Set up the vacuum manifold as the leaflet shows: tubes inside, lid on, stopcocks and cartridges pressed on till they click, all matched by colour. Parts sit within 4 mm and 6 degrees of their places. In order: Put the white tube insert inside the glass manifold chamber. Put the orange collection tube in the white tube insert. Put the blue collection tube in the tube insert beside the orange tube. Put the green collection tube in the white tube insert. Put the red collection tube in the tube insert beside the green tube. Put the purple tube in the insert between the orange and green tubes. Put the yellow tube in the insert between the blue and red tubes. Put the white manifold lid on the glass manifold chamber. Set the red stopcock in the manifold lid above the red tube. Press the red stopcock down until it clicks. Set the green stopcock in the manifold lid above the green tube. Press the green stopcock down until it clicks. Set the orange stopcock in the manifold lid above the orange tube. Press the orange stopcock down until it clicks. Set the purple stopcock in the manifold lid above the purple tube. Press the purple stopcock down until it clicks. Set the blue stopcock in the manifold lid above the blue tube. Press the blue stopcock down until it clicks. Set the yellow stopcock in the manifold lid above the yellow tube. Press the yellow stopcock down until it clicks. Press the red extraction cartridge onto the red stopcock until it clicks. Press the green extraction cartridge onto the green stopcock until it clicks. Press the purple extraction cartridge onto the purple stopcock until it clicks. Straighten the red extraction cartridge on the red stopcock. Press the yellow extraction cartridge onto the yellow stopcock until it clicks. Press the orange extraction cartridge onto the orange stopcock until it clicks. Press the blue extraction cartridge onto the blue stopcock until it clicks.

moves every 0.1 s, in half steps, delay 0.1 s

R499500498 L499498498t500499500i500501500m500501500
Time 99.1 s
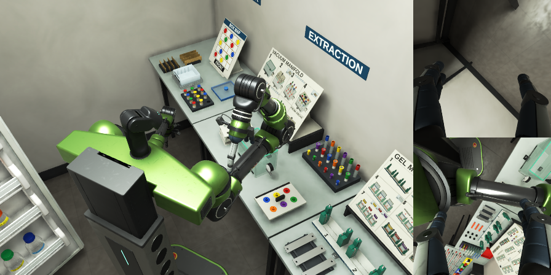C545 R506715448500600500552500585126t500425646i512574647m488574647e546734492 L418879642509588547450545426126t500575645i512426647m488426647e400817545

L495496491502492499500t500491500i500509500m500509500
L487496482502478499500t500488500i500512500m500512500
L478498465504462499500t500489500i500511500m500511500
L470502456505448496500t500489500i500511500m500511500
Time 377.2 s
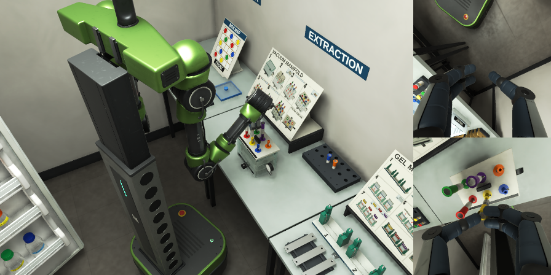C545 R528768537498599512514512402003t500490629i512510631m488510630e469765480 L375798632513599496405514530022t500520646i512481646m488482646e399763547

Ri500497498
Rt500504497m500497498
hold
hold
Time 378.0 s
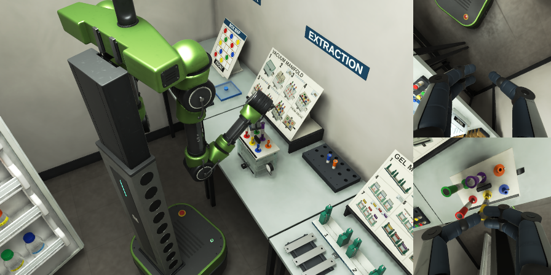C545 R528770537498599515514516402003t500490629i512510630m488510630e467765479 L375798632513599496405514530022t500520646i512481646m488482646e399763547

R499520498
R499522498
R499524496
R499532496
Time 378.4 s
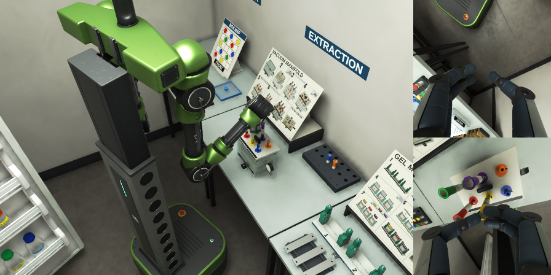C545 R528772537498598518514518403003t500489629i512510630m488510630e464765478 L375798632513599496405514530022t500520646i512481646m488482646e399763547

R499536496t500508495i500495498m500494497
R499540496t500510495i500493497m500493497
R499540496t500514492i500490496m500490496
R500536496t500520487i500485492m500485492
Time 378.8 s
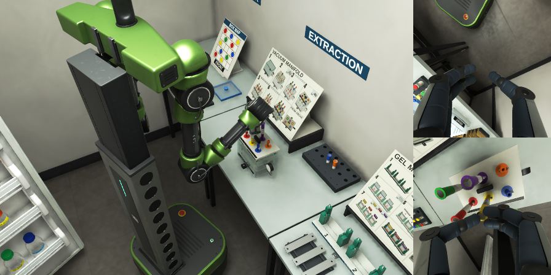C545 R528774537499598519515519403004t500489626i512511629m488510629e463764478 L374798632513599496405514530022t500520646i512481646m488482646e399763547

R500524496t500522485i500481489m500482489
R503514497t500523484i500479488m500481488
R503504497
R501496497t500523483
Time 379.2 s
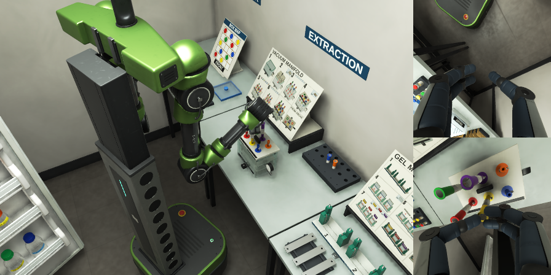C545 R528774537499598518514518403003t500490625i512511629m488508629e464765478 L375798632513599496405514530022t500520646i512481646m488482646e399764547

R501496497t500522483i500480487m500483489
R499496498t500521485i500481488m500485490
Rt500518487i500483489m500487492
Rt500516489i500485490m500489493
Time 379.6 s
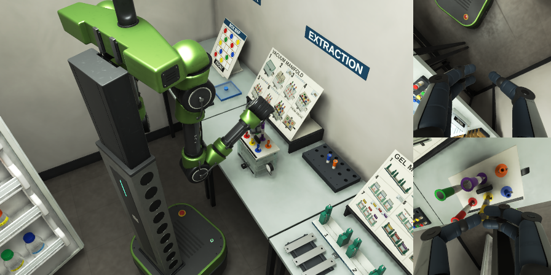C545 R528773537498598517514517403002t500490627i512511631m488507629e464765478 L375798632513599496405514530022t500520646i512481646m488482646e399764547

Rt500514490i500486491m500490494
Rt500512492i500488492m500492495
Rt500511493i500489493m500493496
Rt500510494m500494497
Rt500510495i500490494
Rt500509495m500495498
R499500498i500491494m500496498
R499502498t500508496
Rt500507497i500492495m500497499
Rt500506497i500493495m500498499
hold
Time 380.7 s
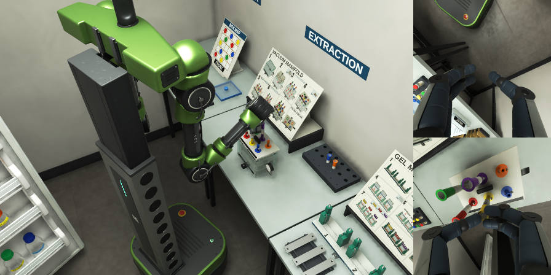C545 R528773537498598517514517403002t500490628i512511631m488507630e464765478 L375798632513599496405514530022t500520646i512481646m488482646e399763547

Rt500505498i500494496m500499500
hold
Rt500503498i500495497
Rt500501499i500498499m500499500
Rt500499500i500501500m500501500
Rt500498500i500503500m500503500
Rt500496500i500504500m500504500
Rt500495500i500505500m500506500
Rt500487502i500508500m500514501
Rt500488502m500511501
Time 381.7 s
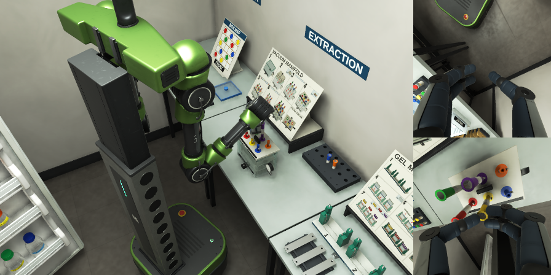C545 R528774537498598517514517403011t500486627i512516631m488512629e464765478 L375798632513599496405514530022t500520646i512481646m488482646e399764547

Rt500493502
hold
Ri500501499
hold
R499494498
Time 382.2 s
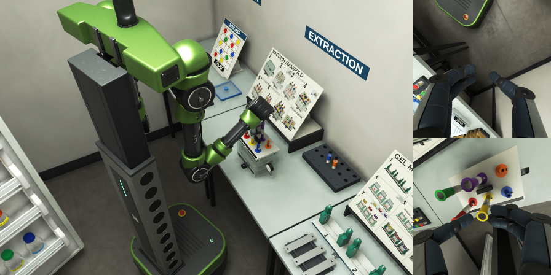C545 R528774537498598517514517403028t500477630i512522631m488522630e464765478 L375798632513599496405514530022t500520646i512481646m488482646e399763547

R499474498
R504456494500502500500
R528472472500510500500
R556506449500518500500
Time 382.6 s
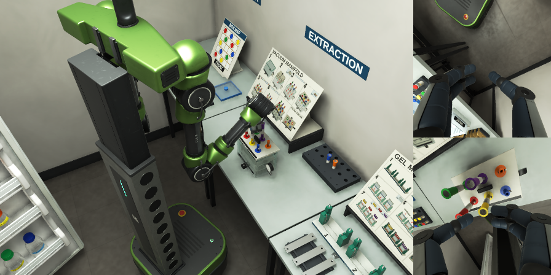C545 R530769536498598517512517402028t500477630i512522630m488522630e467765480 L375798632513599496405514530022t500520646i512481646m488482646e399763547

R580536440498524501500
R594548443497526499500
R601552451497526499500
R606554458497526499500
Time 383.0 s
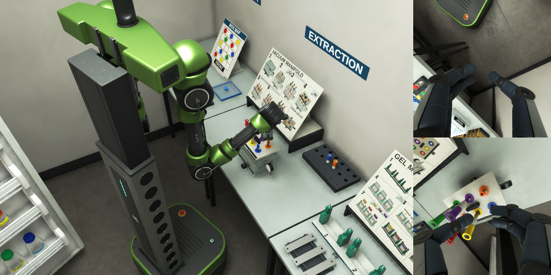C545 R546776526501599517497517401028t500477630i512522630m488522630e471765481 L375798632513599496405514530022t500520646i512481646m488482646e399763547

R609552465497526499500
R611550471497526499500
R612548475497528499500
R614548478497528499500
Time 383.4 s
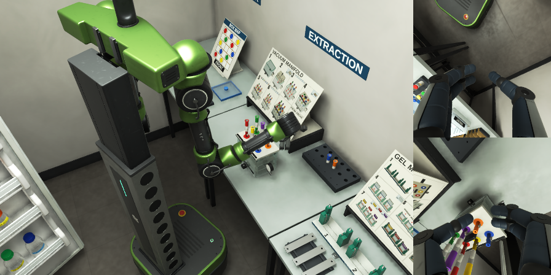C545 R566785520502599515481515403028t500477630i512522630m488522630e482764483 L375798632513599496405514530022t500520646i512481646m488482646e399763547

R615546482497528499500
R617544486497526499500
R617544488497526499500
R617544492497526499500
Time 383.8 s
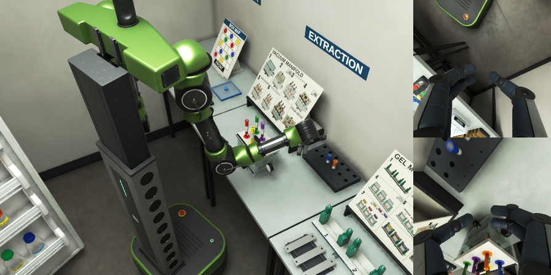C545 R587794517504599513465514407028t500477630i512522630m488522630e495762484 L375798632513599496405514530022t500520646i512481646m488482646e399763547

R617542494497528499500
R616542497497528499500
R615542499497526499500
R608542502499524498500
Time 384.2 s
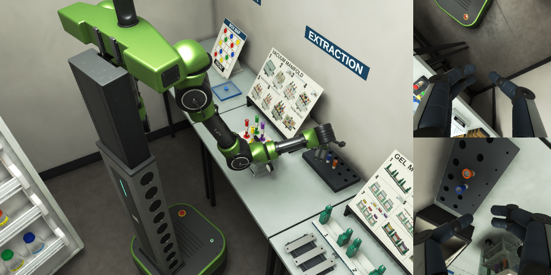C545 R609802516505599511450512414028t500477630i512522630m488522630e511756485 L375798632513599496405514530022t500520646i512481646m488482646e399763547

R589536503499520496500
R563530504499516496500
R534518504499510498500
hold
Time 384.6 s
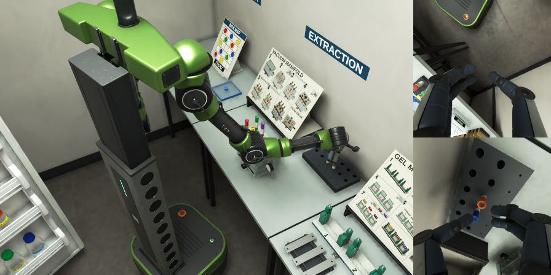C545 R622808516507599510441512420028t500477630i512522630m488522630e522750487 L375798632513599496405514530022t500520646i512481646m488482646e399763547

R501500502
hold
hold
hold
hold
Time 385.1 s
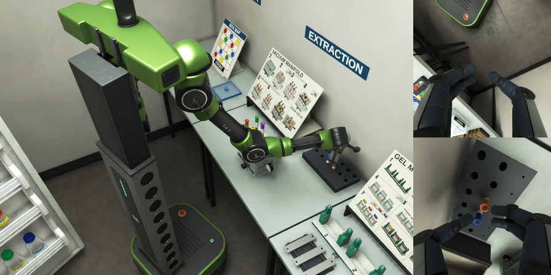C545 R622809516507599510441512420028t500477630i512522630m488522630e522749487 L375798632513599496405514530022t500520646i512481646m488482646e399763547

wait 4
R496514501
R496530501
R496540501
R497536499
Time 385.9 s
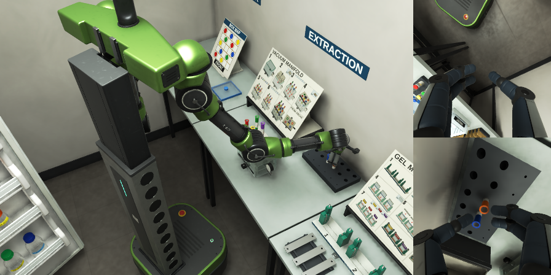C545 R622813517507599510441512420028t500477630i512522630m488522630e522749487 L375798632513599496405514530022t500520646i512481646m488482646e399763547

R497524499
hold
R499500498499500498500
hold
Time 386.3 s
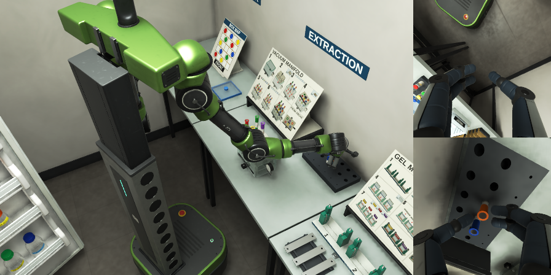C545 R622816516507599510441512420028t500477630i512522630m488522630e523749487 L375798632513599496405514530022t500520646i512481646m488482646e399763547

hold
R498498501t500505500i500496500m500496500
Ri500495500m500495500
Rt500505499m500495500
Rt500505500i500495500m500495500
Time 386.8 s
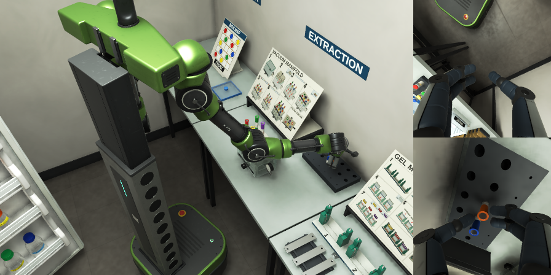C545 R622816517507599510441512420020t500481630i512518630m488518630e523749487 L375798632513599496405514530022t500520646i512481646m488482646e399763547

Rt500505500i500495500m500495500
Rt500505500i500495500m500495500
Rt500505500i500495500m500495500
Rt500503498i500498499m500498499
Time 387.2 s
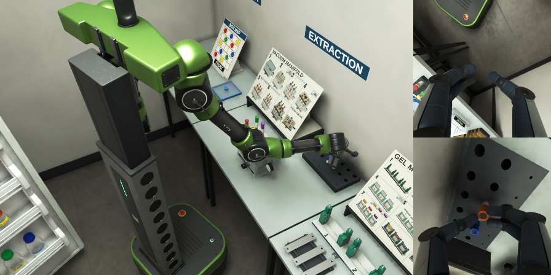C545 R622816517507599510441512420009t500487630i512513630m488513631e523749487 L375798632513599496405514530022t500520646i512481646m488482646e399763547

R497494499t500503498i500498499m500498499
R497472499t500504498i500497499m500497499
R492450501
R468438506500494500500m500498499
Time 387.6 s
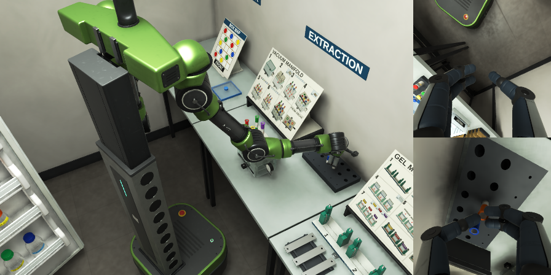C545 R622814516508599510441512420004t500490628i512511630m488511630e522750487 L375798632513599496405514530022t500520646i512481646m488482646e399763547

R436442511500488500500t500503499i500497499m500497499
R406448516500484500500t500504498
R389452518500480500500t500505497i500496498m500496498
R384454521501480502500t500506497
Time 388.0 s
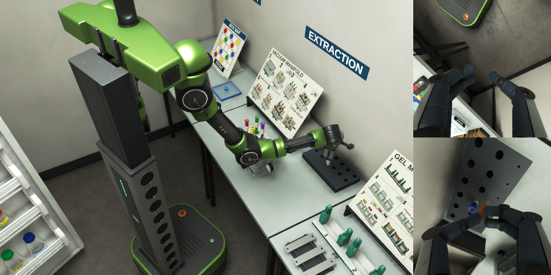C545 R611804519507599510447512416004t500490629i512511630m488510630e509757487 L375798632513599496405514530022t500520646i512481646m488482646e399763547

R384452521501478502500i500495498
R386448520501478502500t500507496m500495498
R387444519501478502500i500494497
R388440521501478502500t500508495m500494497
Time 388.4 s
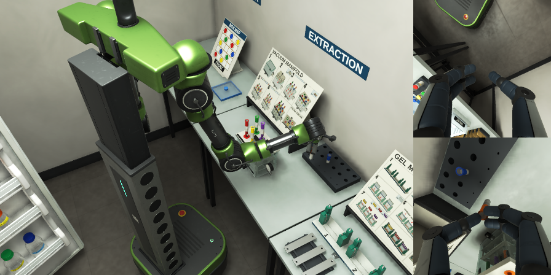C545 R590795522506599511458513410004t500490629i512511630m488510630e495762486 L375798632513599496405514530022t500520646i512481646m488482646e399763547

R390436520501478502500
R392432520499478503500t500507496m500495498
R396430518499478503500t500506496i500495498
R398428517501478502500m500496498
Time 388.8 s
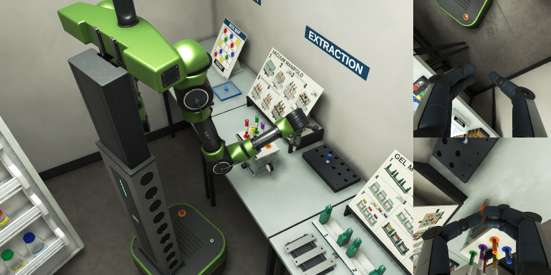C545 R570783526504599511471512405003t500490629i512511630m488510630e485764485 L375798632513599496405514530022t500520646i512481646m488482646e399763547

R399426517501478502500t500506497i500496498
R404424517501480502500t500505497
R412432516501480502500m500497498
R434464512501486502500i500497498
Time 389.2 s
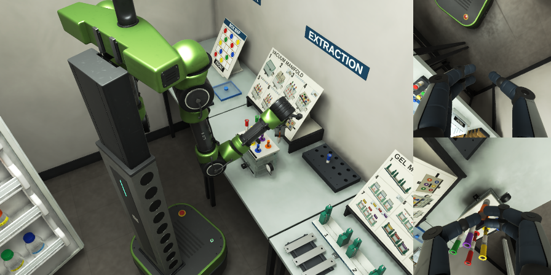C545 R553770529503599512483512402003t500490629i512510631m488510630e479764484 L375798632513599496405514530022t500520646i512481646m488482646e399763547

R458496507501492502500m500497499
R480510503t500504497
hold
R497502499500498500500
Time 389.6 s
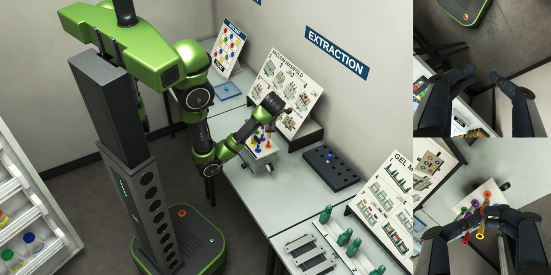C545 R546768531502599512488512401004t500490629i512511630m488510631e476765483 L375798632513599496405514530022t500520646i512481646m488482646e399763547

R499500498t500505497
Ri500496498m500497498
hold
hold
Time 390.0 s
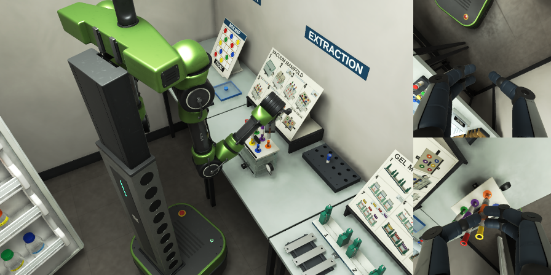C545 R546768531502599512489512401004t500490629i512511630m488510631e476765483 L375798632513599496405514530022t500520646i512481646m488482646e399763547

Rt500506497m500496498
hold
R499500496t500506496
hold
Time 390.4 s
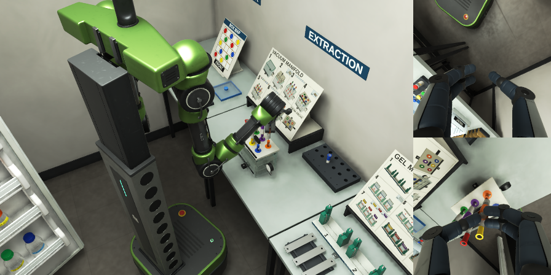C545 R546768531502599512489512401003t500490629i512511630m488510630e476765483 L375798632513599496405514530022t500520646i512481646m488482646e399763547

hold
Rt500505497m500497499
hold
hold
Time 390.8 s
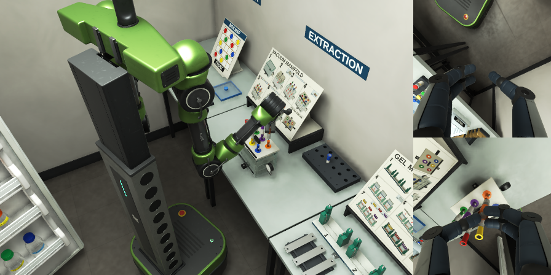C545 R546768531502599512489512401004t500490629i512511630m488510631e476765483 L375798632513599496405514530022t500520646i512481646m488482646e399763547

R499504498506500500500
R499508498512500498500
R499514496
R499514496507500497500
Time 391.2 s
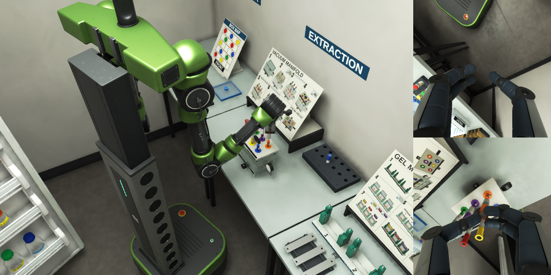C545 R546770531502599516489516402004t500490629i512511630m488510631e473765482 L375798632513599496405514530022t500520646i512481646m488482646e399763547

R497518497
R497520499
R497526499i500497498
R497532497i500496499
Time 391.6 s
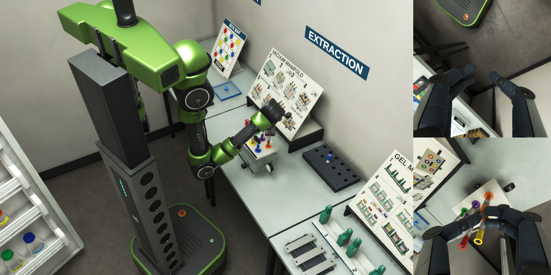C545 R546772531503598518489519402004t500490629i512510630m488510630e471765481 L375798632513599496405514530022t500520646i512481646m488482646e399763547

R497538497t500508495i500495498m500496498
R497538497t500510495i500493497m500493497
R499538496t500514492i500491496m500491495
Rt500519488i500487494m500487493
